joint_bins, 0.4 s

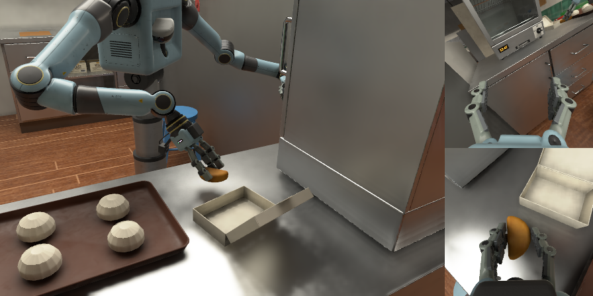R joints -23 61 122 25 -52 44, 422 -431 53, 65 -7 -75, -9 -100 1, 47. L joints 33 31 39 109 -88 51, 567 352 76, 41 -90 -14, -85 -32 -43, 104. Torso joints 539. Camera 678 -1248 542, -24 87 -44, 96 28 3

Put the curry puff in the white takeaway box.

130 129 127 130 127 128 109 128 128 127 128 128 128 255 128
